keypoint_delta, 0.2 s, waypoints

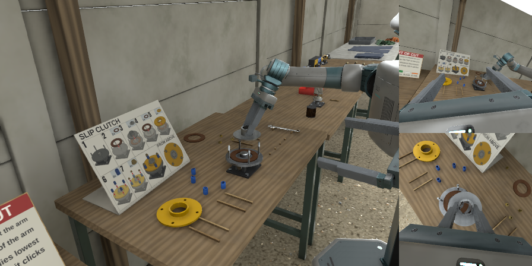R 169 470 1121, -45 89 -7, -17 -1 99, 46. L 294 296 608, -68 7 73, 66 -38 65, 128. Base. Camera 628, -2 39 92, 100 5 0

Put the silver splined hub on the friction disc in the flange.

R496499489498499508501499489 L500500500501500500501500500 B500500500
